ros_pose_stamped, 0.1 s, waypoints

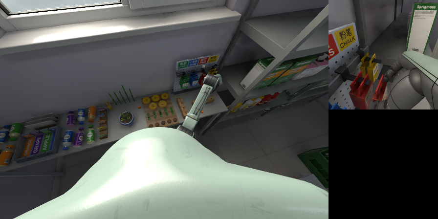R 661 -435 1047, 57 7 -82, 13 -99 0, 29, tips 19 23 149, 19 89 150, 8 53 84, -14 49 74. Base. Camera 96 -10 1679, 50 -7 -87, -14 -99 0
pose: {position: {x: 0.6612, y: -0.4346, z: 1.0474}, orientation: {x: -0.952, y: -0.064, z: -0.300, w: 0.018}}
gripper: {position: 0.0292}
thumb: {thumb_x: 0.0195, thumb_y: 0.0226, thumb_z: 0.1489}
index: {index_x: 0.0192, index_y: 0.0890, index_z: 0.1503}
middle: {middle_x: 0.0082, middle_y: 0.0527, middle_z: 0.0836}
ring: {ring_x: -0.0135, ring_y: 0.0491, ring_z: 0.0744}
base: {forward: 0.0000, left: 0.0000, turn_left: 0.000}

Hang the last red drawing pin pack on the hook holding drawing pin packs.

pose: {position: {x: 0.6613, y: -0.4342, z: 1.0470}, orientation: {x: -0.952, y: -0.066, z: -0.300, w: 0.018}}
gripper: {position: 0.0271}
thumb: {thumb_x: 0.0195, thumb_y: 0.0237, thumb_z: 0.1489}
index: {index_x: 0.0202, index_y: 0.0856, index_z: 0.1502}
middle: {middle_x: 0.0082, middle_y: 0.0527, middle_z: 0.0856}
ring: {ring_x: -0.0135, ring_y: 0.0490, ring_z: 0.0758}
base: {forward: 0.0002, left: 0.0000, turn_left: 0.000}
